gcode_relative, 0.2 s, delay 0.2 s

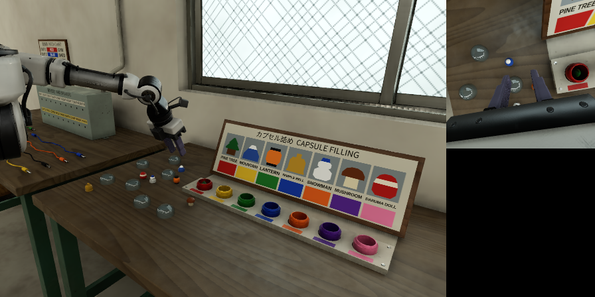R 747 133 99, 43 1 -90, 2 -100 0, 37. Base. Camera 137 -526 416, 75 58 -33, 62 -79 2

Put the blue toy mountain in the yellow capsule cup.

G91 G1 X1.5 Y5.0 Z-15.9 A0.1 B-6.8 C0.0 S37.0
